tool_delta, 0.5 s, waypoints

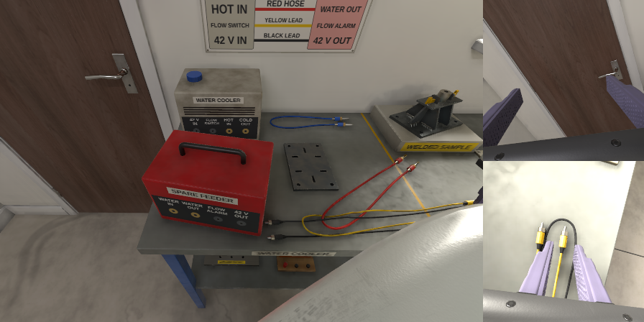R 610 468 288, 35 93 5, 12 0 -99, 31. L -426 -30 88, -36 15 92, 90 31 30, 128. Base. Head -29 46. Camera 1365, 0 72 69, 100 0 0

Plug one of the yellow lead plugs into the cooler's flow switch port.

R507500528500500501500 L500500500 B500500500
